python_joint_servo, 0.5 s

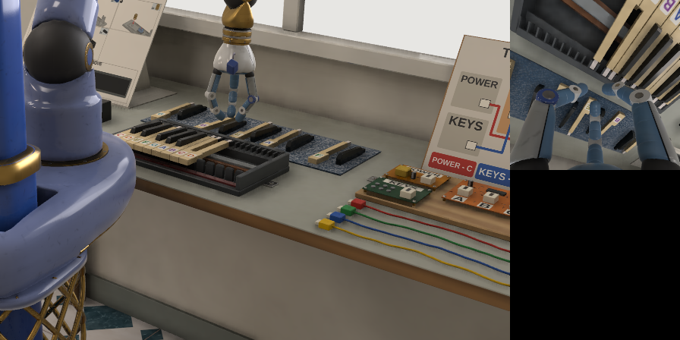R joints -13 39 -45 106 32 53 -124, 465 -158 88, -7 1 -100, 22 97 0, 26, tips 0 -21 146, 18 10 146, -18 11 147. Torso joints 515. Base. Camera -1140 -750 611, 89 29 -35, 33 -94 5
arm.servo_j([-0.234, 0.676, -0.791, 1.849, 0.562, 0.934, -2.169])
arm.gripper.move(0.026)
arm.move_thumb(0.000, -0.021, 0.146)
arm.move_index(0.018, 0.010, 0.146)
arm.move_middle(-0.018, 0.011, 0.147)
torso.move(0.515)
base.move(0.000, 0.000, 0.000)

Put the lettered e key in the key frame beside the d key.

arm.servo_j([-0.147, 0.912, -0.730, 1.420, 0.646, 1.064, -2.066])
arm.move_index(0.018, 0.011, 0.146)
arm.move_middle(-0.018, 0.011, 0.146)
